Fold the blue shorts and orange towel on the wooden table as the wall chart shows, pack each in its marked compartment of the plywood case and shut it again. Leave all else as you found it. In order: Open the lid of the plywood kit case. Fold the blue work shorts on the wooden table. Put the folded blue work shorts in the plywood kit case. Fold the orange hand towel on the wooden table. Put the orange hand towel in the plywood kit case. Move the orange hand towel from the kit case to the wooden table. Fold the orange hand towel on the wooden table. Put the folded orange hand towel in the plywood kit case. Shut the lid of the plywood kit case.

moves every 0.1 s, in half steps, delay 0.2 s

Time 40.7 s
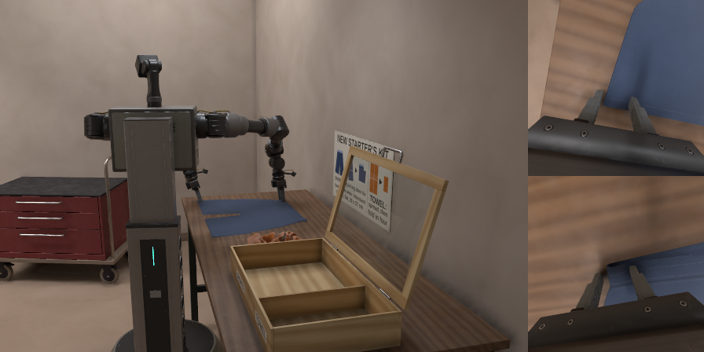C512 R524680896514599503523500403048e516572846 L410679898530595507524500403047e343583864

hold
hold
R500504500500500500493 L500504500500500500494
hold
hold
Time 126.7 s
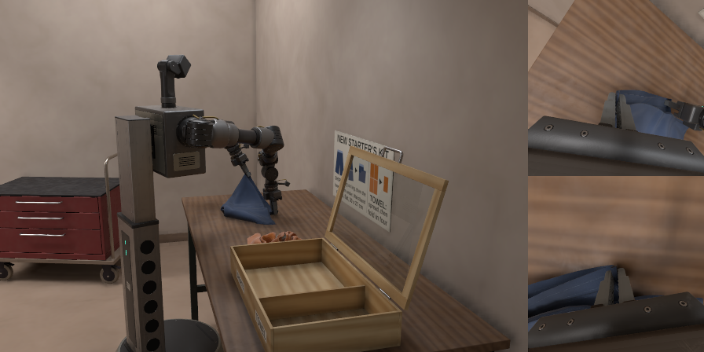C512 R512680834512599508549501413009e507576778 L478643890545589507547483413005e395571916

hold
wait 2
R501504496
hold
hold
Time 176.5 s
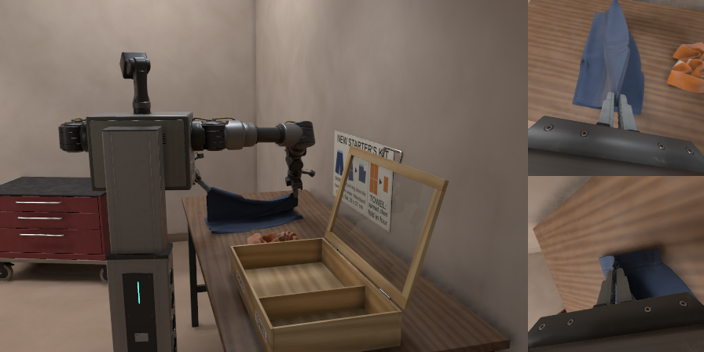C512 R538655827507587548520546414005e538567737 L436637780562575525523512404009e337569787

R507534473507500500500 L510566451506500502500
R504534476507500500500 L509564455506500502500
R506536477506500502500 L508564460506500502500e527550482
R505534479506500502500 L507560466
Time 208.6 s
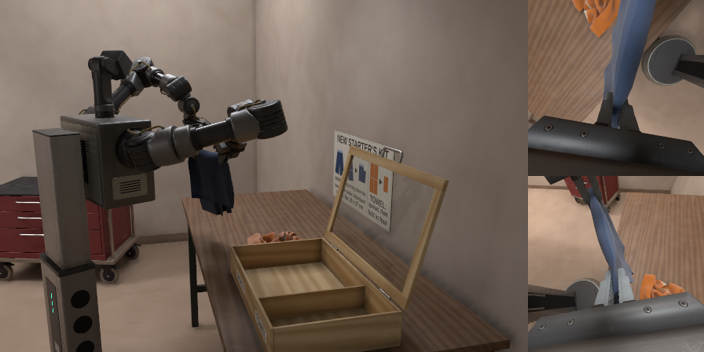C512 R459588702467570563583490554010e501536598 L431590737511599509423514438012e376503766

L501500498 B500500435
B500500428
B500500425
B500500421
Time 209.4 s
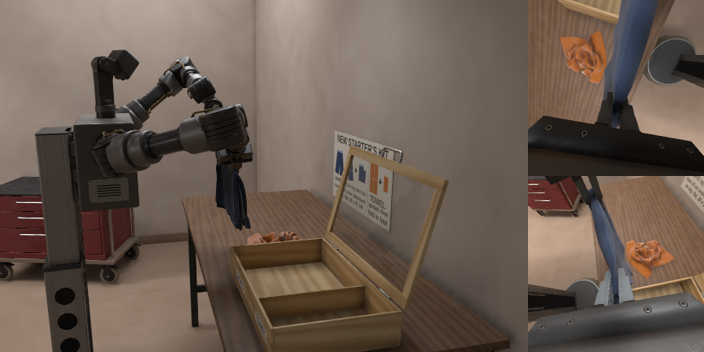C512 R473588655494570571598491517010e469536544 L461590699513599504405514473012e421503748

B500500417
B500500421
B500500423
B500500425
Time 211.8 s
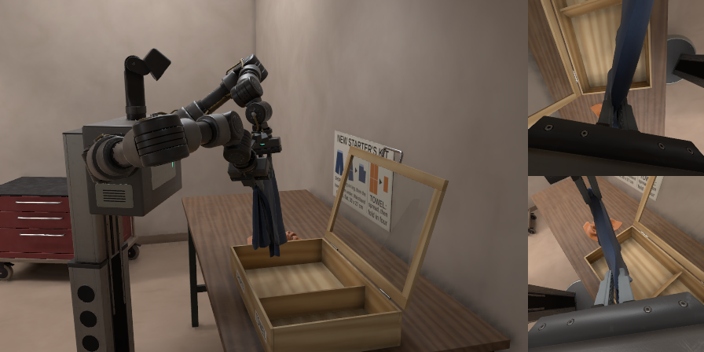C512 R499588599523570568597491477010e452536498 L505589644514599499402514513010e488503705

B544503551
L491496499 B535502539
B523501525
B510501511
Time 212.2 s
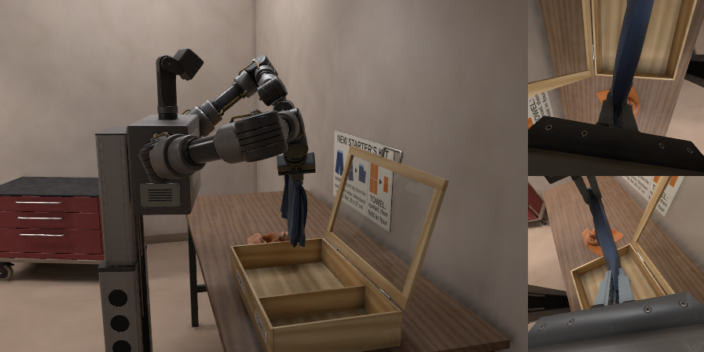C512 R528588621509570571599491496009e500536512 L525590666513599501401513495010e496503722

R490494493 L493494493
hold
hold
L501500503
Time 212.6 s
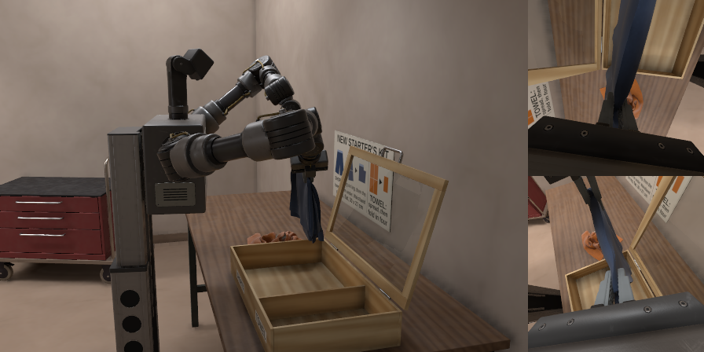C512 R534588626507570571600491500009e511536516 L529590671513599502401513490010e499503726

R505502503
hold
hold
hold
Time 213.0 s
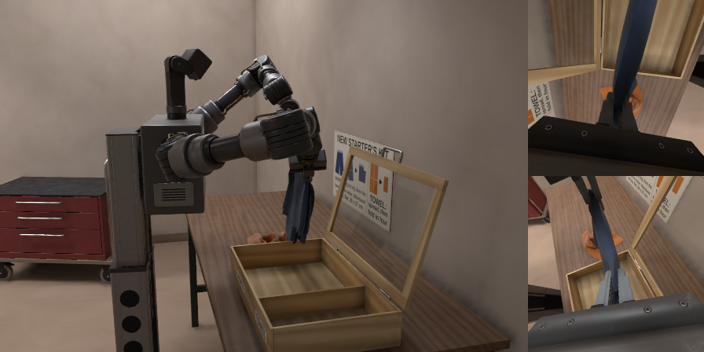C512 R533588626507570571600491500009e511536516 L529590671514599502401514490010e498503725

B500500500
hold
hold
hold
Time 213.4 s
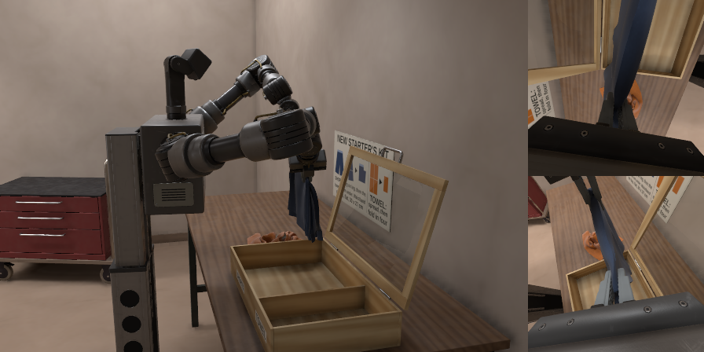C512 R533588626507570571600490500009e511536516 L528589671514599502401514490010e498503726

hold
hold
hold
hold
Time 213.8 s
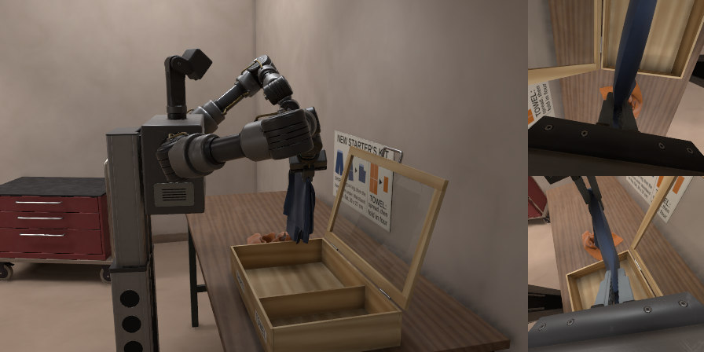C512 R533588626507570571600490500009e511536516 L529589671514599502401514490010e498503726

hold
hold
hold
hold
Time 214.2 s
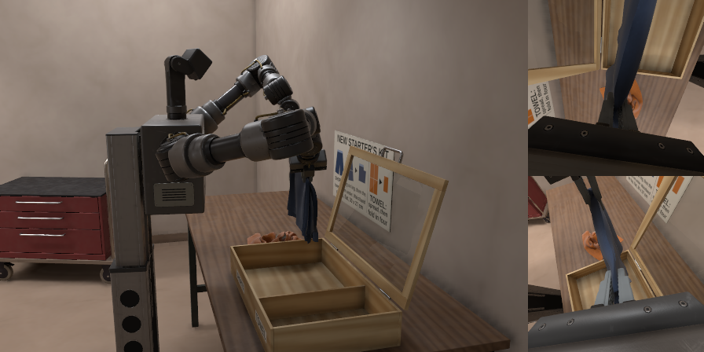C512 R533588626507570571600490500009e511536516 L529590671514599502401514490010e498503726

hold
hold
hold
hold
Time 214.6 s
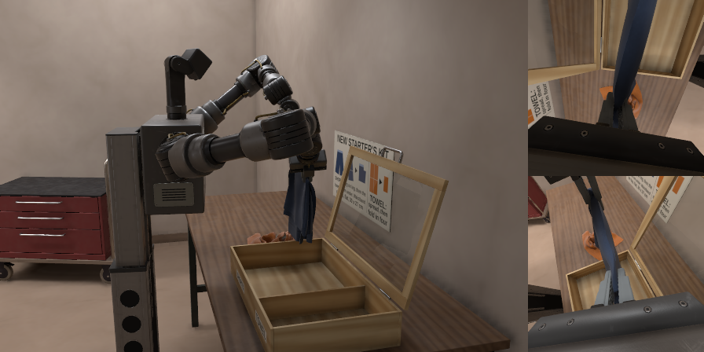C512 R533588626507570571600490500009e511536516 L529589671514599502401514490010e498503726

hold
hold
hold
hold
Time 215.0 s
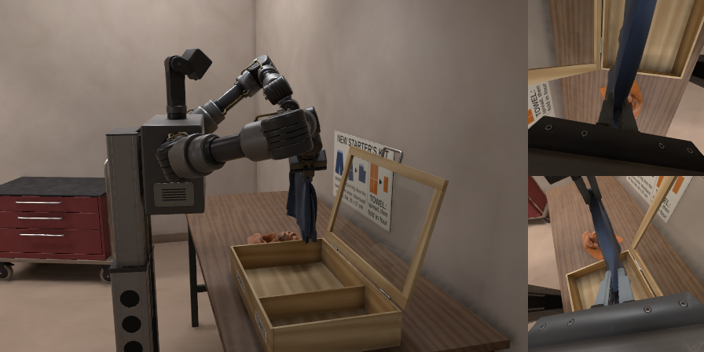C512 R533588626507570571600490500009e511536516 L529589671514599502401514490010e498503726

hold
hold
hold
hold
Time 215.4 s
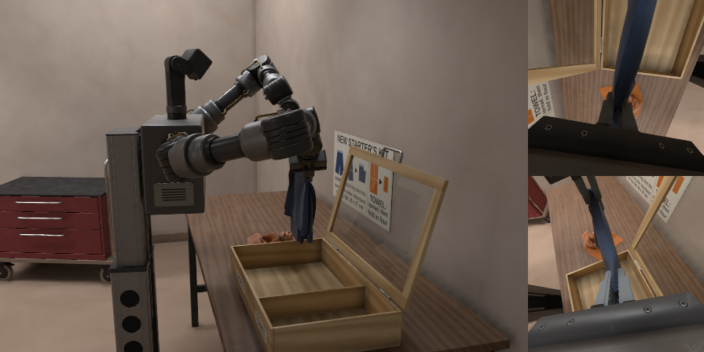C512 R533588626507570571600490500009e511536516 L529589671514599502401514490010e498503726

hold
hold
hold
R503500495 L503500495
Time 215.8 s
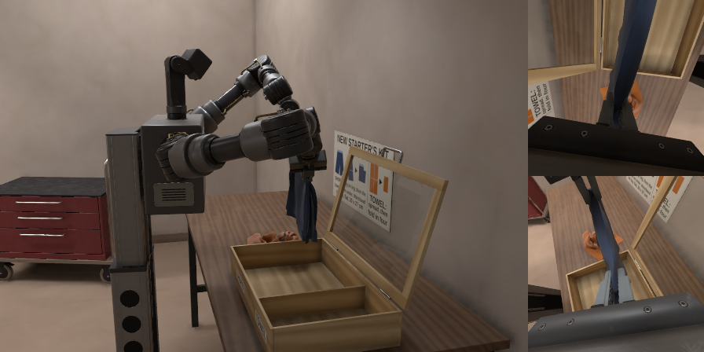C512 R533588626507570571600490500009e511536516 L529589671514599502401514490010e498503726

R510500490499498497500 L507500490499498497500
R520502482501498496500 L514502480501496496500
R525502474 L518502474499494494500
R532504468501498496500 L521502466502492494500
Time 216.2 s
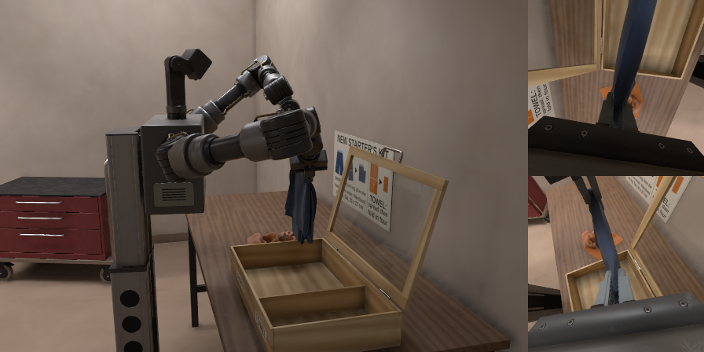C512 R535588625507570571599489501009e510537515 L530590670515599502402515489010e499503723

R537504465501498496500 L525502464500492493500
R537504465501498496500 L526504462500494493500
R538504463501498496500 L526504462500494493500
R537504465501498496500 L525504464502492494500
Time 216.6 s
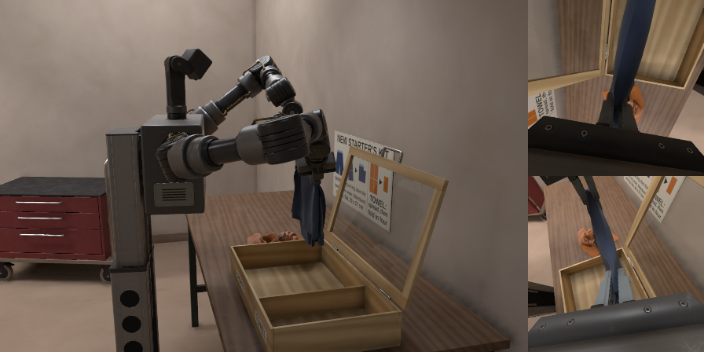C512 R540589620508570571599487502009e509539512 L534590664518598503403518485010e501504718

R537504465501498496500 L525502464500492493500
R534502468501498496500 L524502465500494493500
R529502472501498496500 L520502470502494494500
R522502479501498496500 L515502479501496496500
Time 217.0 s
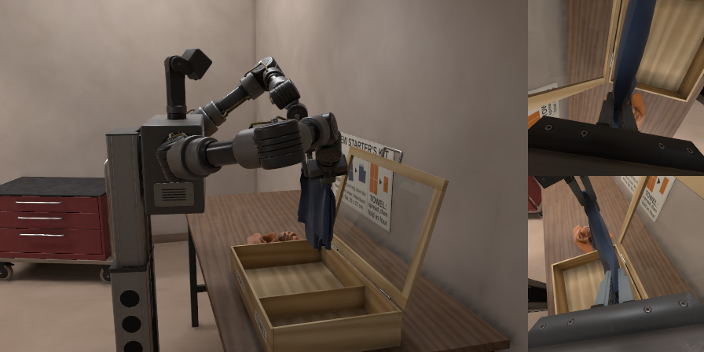C512 R549590612509569572599484503009e506542509 L540591656522597505405523480010e504505707

R515500486 L510500485501496496500
R509498494
hold
hold
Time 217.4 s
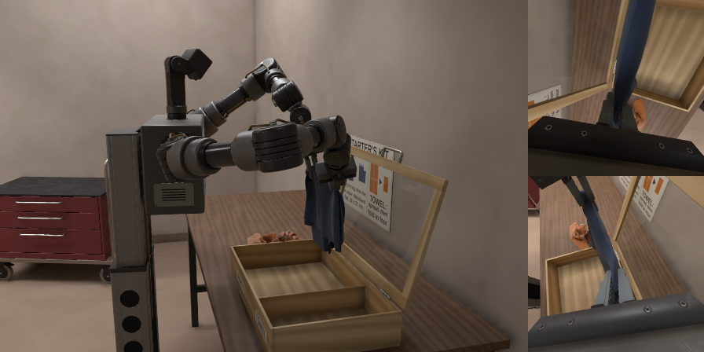C512 R553590608509568573598482504009e506542508 L543592652525597506406525478010e504506702

hold
L500500500
R498500499
hold
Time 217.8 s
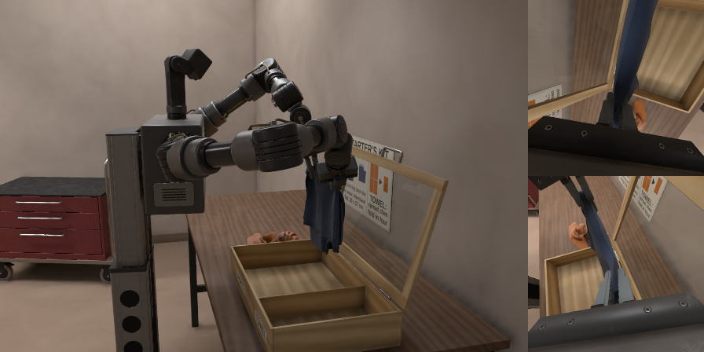C512 R554590608509568572598482504009e506542508 L543592652525597506406526477010e504506702

hold
hold
hold
R498498499
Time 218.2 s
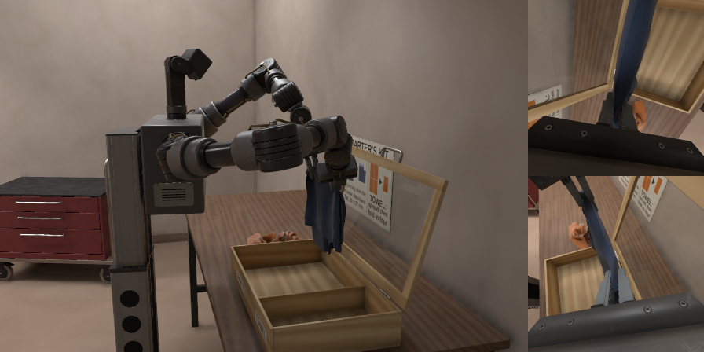C512 R553590607509568572598482504009e506542508 L543592651525597506406526477010e504506702

hold
hold
hold
hold
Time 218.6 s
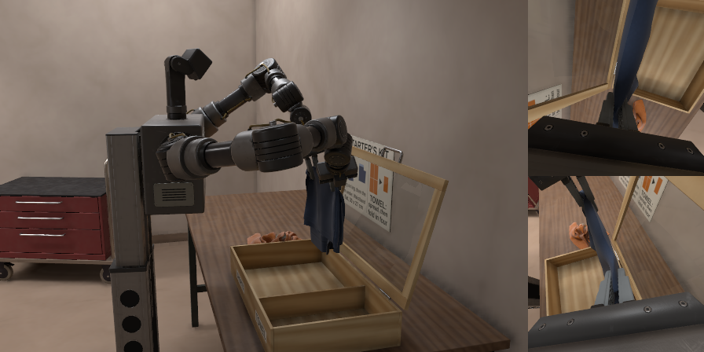C512 R553590607509568572598482504009e506542508 L543592651525597506406526477010e504506702

hold
hold
hold
hold
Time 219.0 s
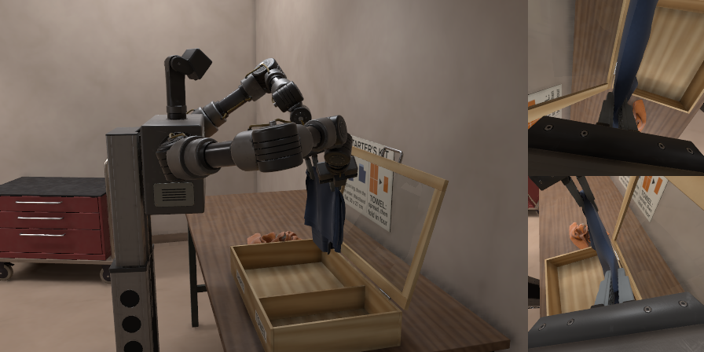C512 R553590607509568572598482504009e506542508 L543592651525597506406526477010e504506702

hold
hold
hold
hold
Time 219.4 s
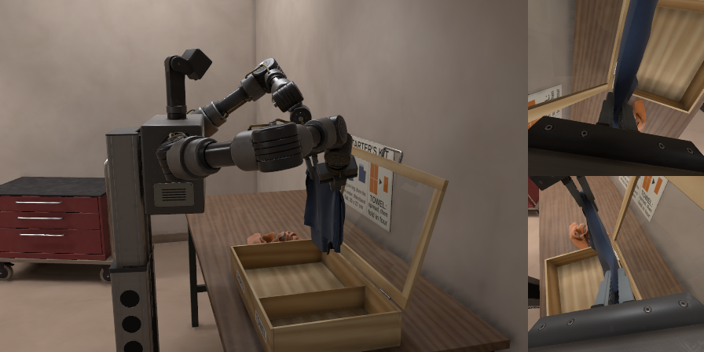C512 R553590607509568572598482504009e506542508 L543592651525597506406526477010e504506702

hold
hold
hold
hold
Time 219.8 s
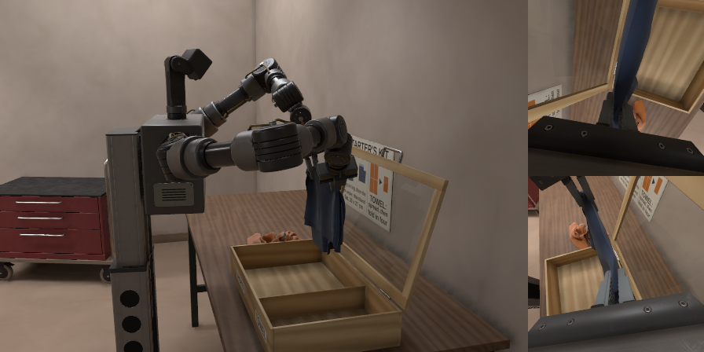C512 R553590607509568572598482504009e505542508 L543592651525597506406526477010e504506702

R499506502 L499504502
R500514500 L499514502
R498526499 L500526500e507510497
R498534499 L500534500e509514497
R498544499 L498542499e514520497
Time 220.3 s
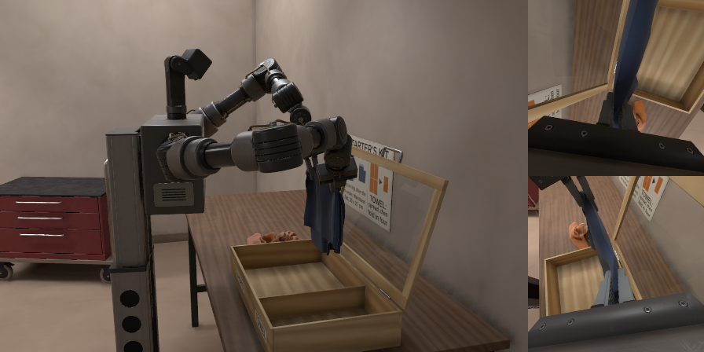C512 R553591607509568572598482505009e506543508 L543593652525597506406526477010e505507702

R500548500 L498546499e517526497
R500550500 L499550502
R500550500e505518503 L499548502
R500550500 L499550502
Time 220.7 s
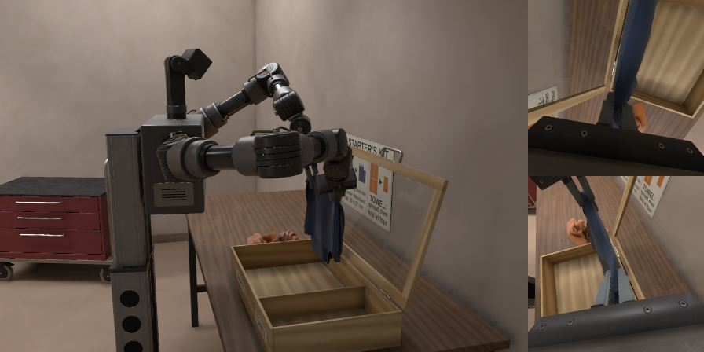C512 R553600607509568572598482505009e506547508 L543602651525597506406526477010e507511701

R498550499 L499548502
R496550499 L496550499
R494548498 L494548498
R489548498 L489548498
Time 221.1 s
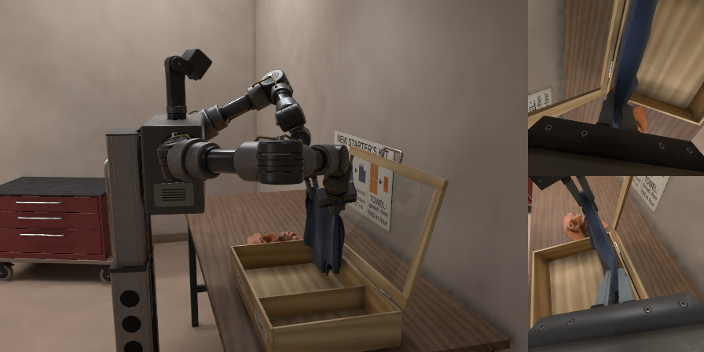C512 R553610607509568572598482505009e508551508 L543612652525597506406526477010e511518700

R485548497 L487548498
R483546496 L482546497
R482546495 L479546495e509526487
R479546495 L479546495e509526487
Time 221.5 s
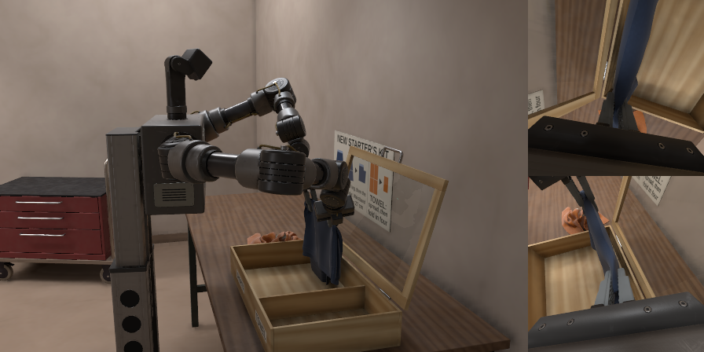C512 R552620607509568572598482504009e508557508 L541622651525597506406526477010e514525699

R477546494 L477544494e509526487
R476544493 L475544495e509530487
R475542495 L475544495e509532487
R472542495 L473542496e507530486
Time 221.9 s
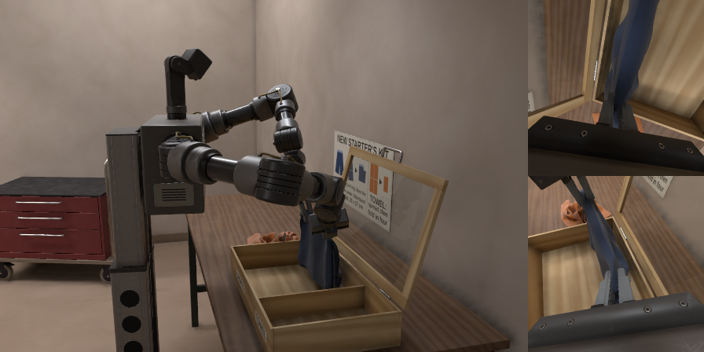C512 R547631606509568572598482504009e506563506 L537632650525597506406526477010e517532695

R472540495500498500500 L472540495499500502500e506526487
R468538493 L468538493
R465536491499498502500 L466536493501500503500
R462536491501498503500 L462534491499500504500
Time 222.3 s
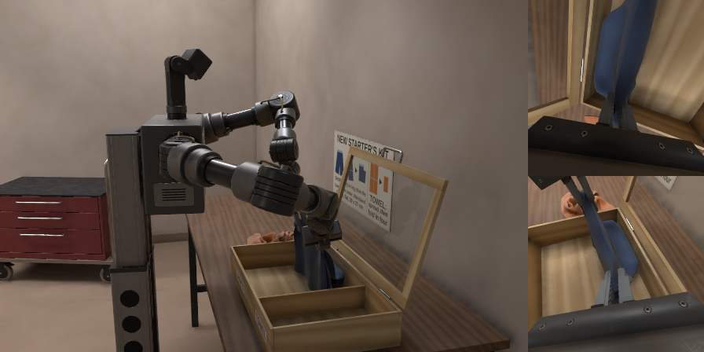C512 R542638605509568572598482505009e505567505 L532640649525597506406526477010e518536693

R462534491501496503500 L462534491
R462532491501496503500 L461532493499500504500
R460532492498496503500 L461532493499500504500
R460530492498496503500 L460530492498500506500
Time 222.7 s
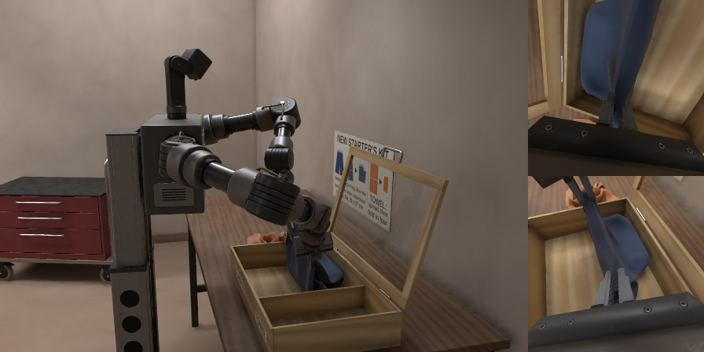C512 R535646603507568573598483506009e502571503 L525647647523597506406524477010e519542690

R460530492499496504500e492508494 L458532490498500506500
R461530490499496504500 L460530492498500506500e505538496
R458528490498494506500 L458528490497500508500e507550505
R458528490498494506500 L460528492497500508500
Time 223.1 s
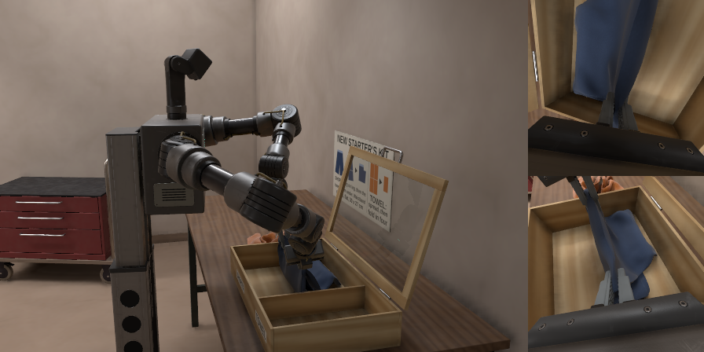C512 R527653601503569572599486509009e500574502 L516655645519598505405519477010e520550687

R458528490498494506500 L458528490499500509500
R458528490498494506500 L458526490499500509500
R456526489498494506500 L456524489499500509500
R456524489498494506500 L455524491498500511500
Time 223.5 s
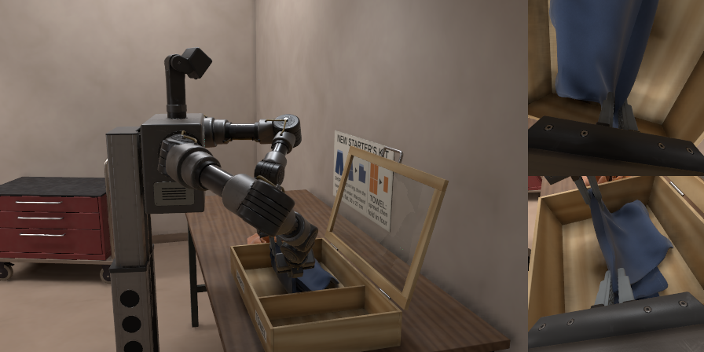C512 R519658599498570571599490513009e499575501 L509660643514599503404514477010e520557686

R456522489498494506500 L455522491496500509500
R460518492498492506500 L460520492497500508500
R463516494498494506500 L464516492498500506500
R470512494499496504500 L472512495498500506500
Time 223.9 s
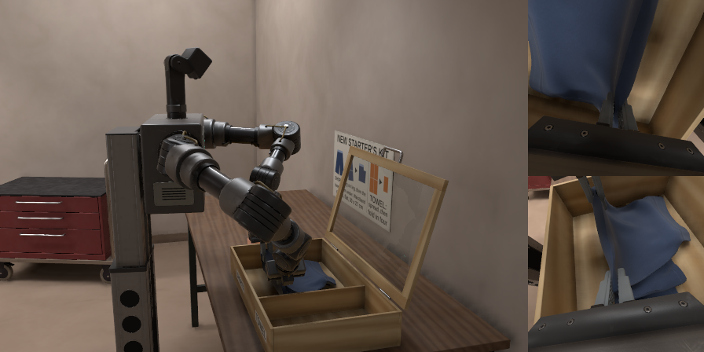C512 R511663597492571570598494517009e497578500 L500664641508600502403508477010e520563685

R479508495501496503500 L479508495499500504500
R489502498
hold
hold
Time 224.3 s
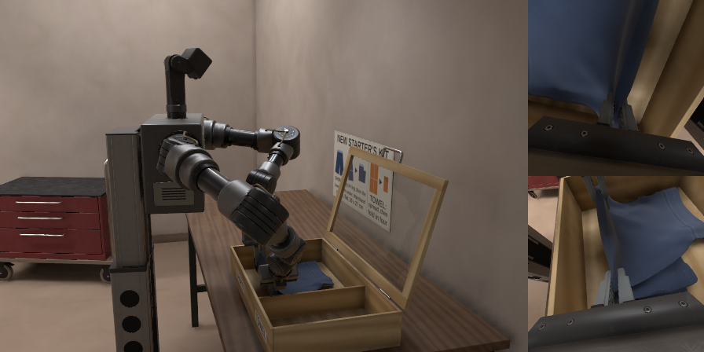C512 R505666596488571570598497521009e496579499 L495667640504600501403504477010e519567683

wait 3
R501500503
hold
hold
R500498500
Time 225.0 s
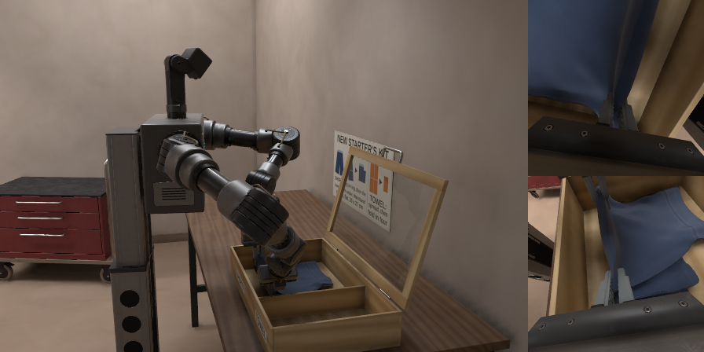C512 R504666596487571570598497521009e496579500 L494667640504600501403504477010e519567683

L497500501
hold
R500500500500500500524 L499500502500500500524
hold
hold
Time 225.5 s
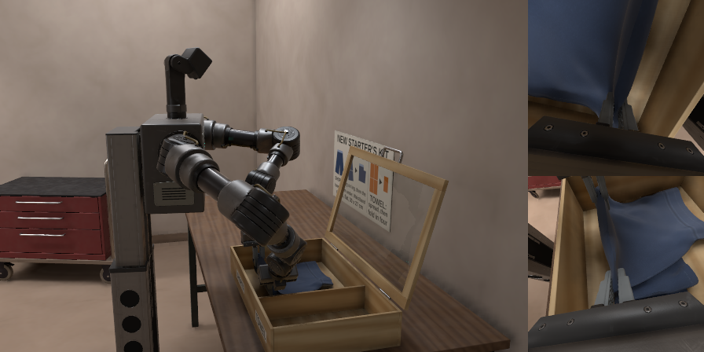C512 R504666596487571570598497521009e496579500 L494667640504600501403504477010e519567683

hold
hold
hold
R499498502500500500522 L500498500500500500521
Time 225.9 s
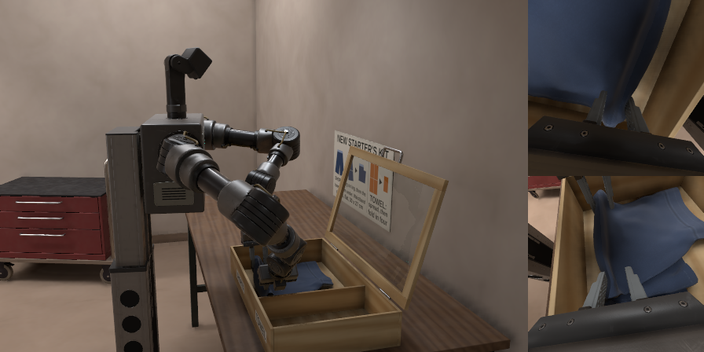C512 R504666596487571570598497521033e496579500 L494667640504600501403504477034e519567683

R497496501 L498496499
R497492501500500500513 L496492499500500500513
R496488499 L496488499
R494480498 L493480500
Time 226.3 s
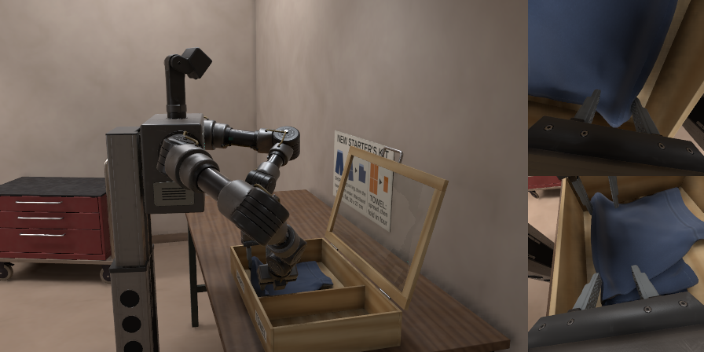C512 R504665596487571570598497521060e496579499 L494667640504600501403504477060e519566683

R488472496 L488472496
R481464496 L480466494e499470484
R470460494 L471460492
R467454492 L466454493
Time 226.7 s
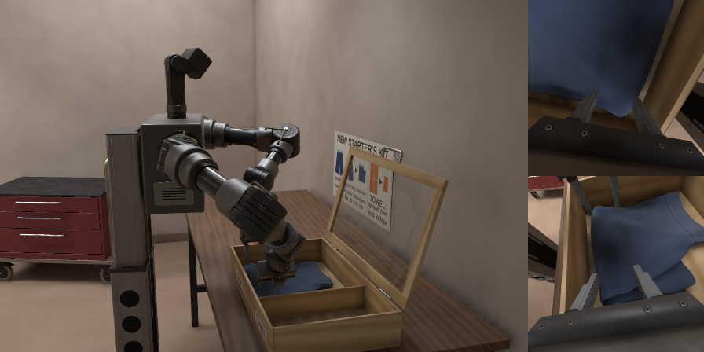C512 R503662595487570570598497521060e494577498 L492663639504600501403504477061e519564682

R464450492e475470480 L466448493
R472442495 L473442493
R482436497 L485436497
R496432499 L493434500
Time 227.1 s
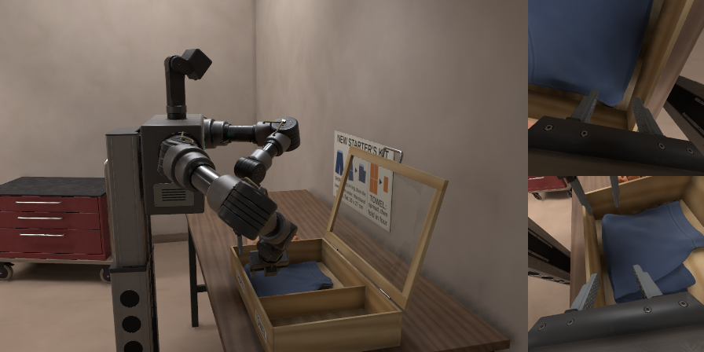C512 R496651594487571570598497521060e488571493 L486653638504600501403504477061e518554677

R502434501 L499436502
R503450502 L502450501
R502474501 L504474501
L502494501
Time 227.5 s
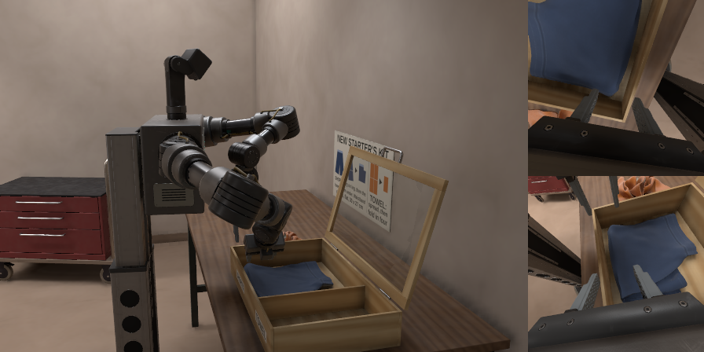C512 R495640593487571570598497521060e485566490 L484642637504600501403504477061e517546678

hold
hold
R506500509494502501500 L509498511500506500500e505490518
R514498519488504499500 L519498525500514500497
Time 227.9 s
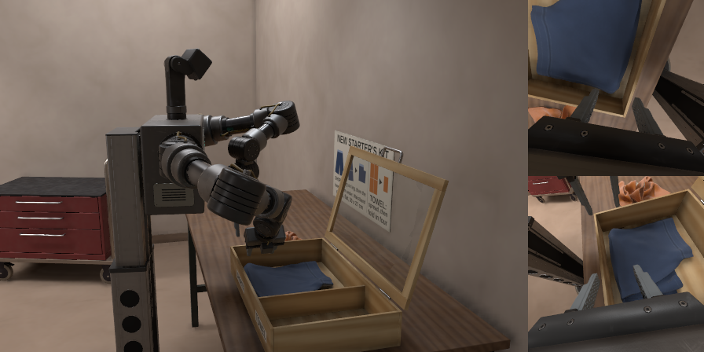C512 R495636593487571570598497521060e484565490 L485638638504600501403504477061e517543679

R524498531480504498500 L534496543499524502500
R530500540475506497497 L545496555501530503500
R535500544472506498500 L550496561501534503500
R534498543472508498497 L550496561500534500500
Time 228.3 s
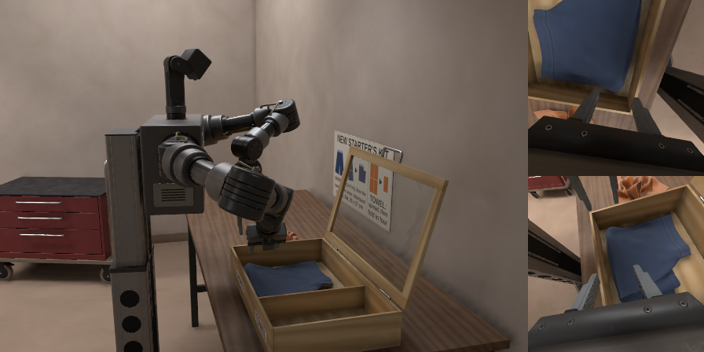C512 R498636597489577563598499519060e497562498 L489638643503600500401503488058e519541690

R533496540471508497500e598450604 L547494559500534500500
R533496540471508497500e591442611 L547494559502534501497
R533496540471506497500 L548494560502534501500
R535496541472506498497 L551494560500534500500
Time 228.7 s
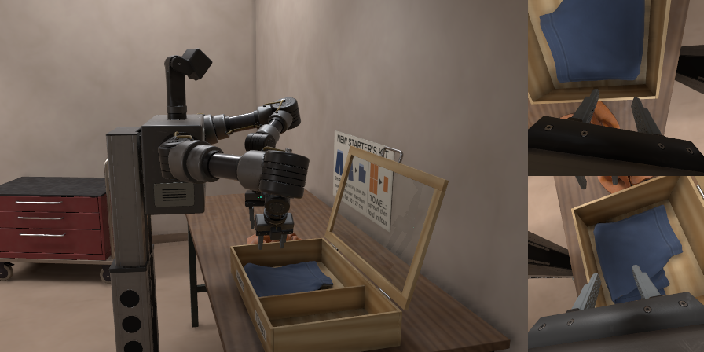C512 R505636606493588547599500514057e516553518 L499637655502600500401502512058e519541707

R533496540472506498500 L550494559500534500500
R533496540472508498500 L547494559500534500500
R532496539472508498500 L548494557502534501500
R533496540471506497497 L548494560502534501496e482490565
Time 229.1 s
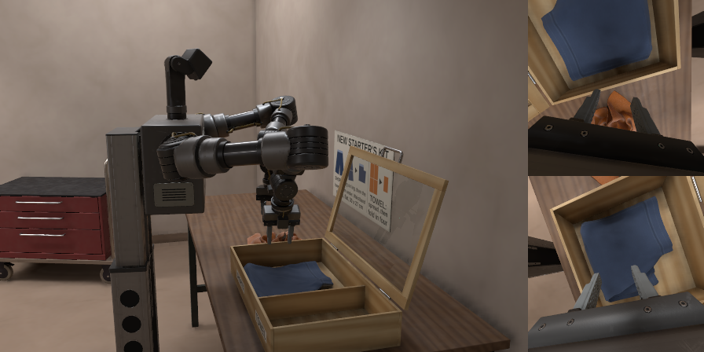C512 R511635613496595532600501510054e525546535 L508636666501600500405501533055e518540719

R533496540471506497500 L548496560502534501500e481490555
R533494540472506498500 L548496557500532500500e481492552
R526496533477506498500 L539496546500526500500
R518496523484504499500 L528496534500520500500
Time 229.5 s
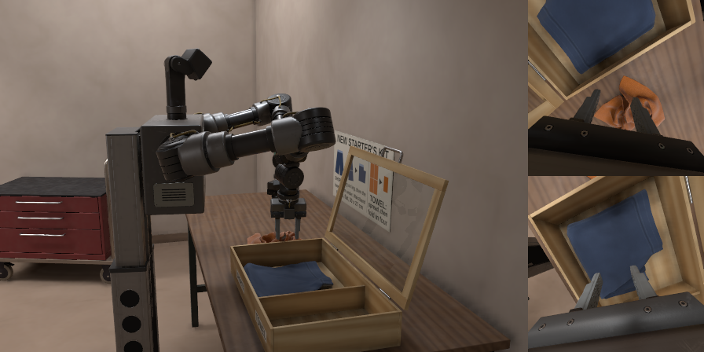C512 R518635621499599512600501505051e531538559 L517635678500600500416500554055e514539732

R510498510491502499500 L515496517500512500500
hold
hold
L500500500
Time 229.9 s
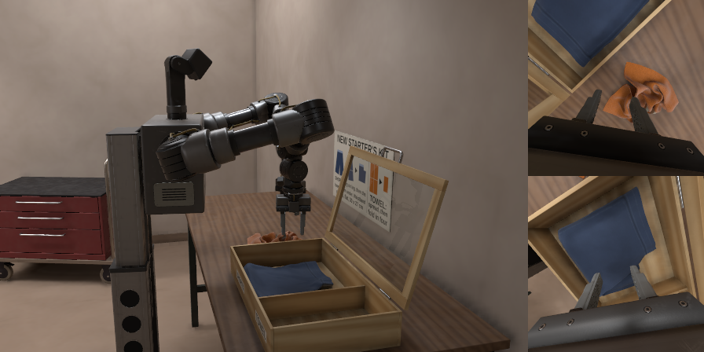C512 R522634626500600500600500502051e531535573 L523634685500600500425500566051e512538739

hold
B500500498
B500500493
B499500484
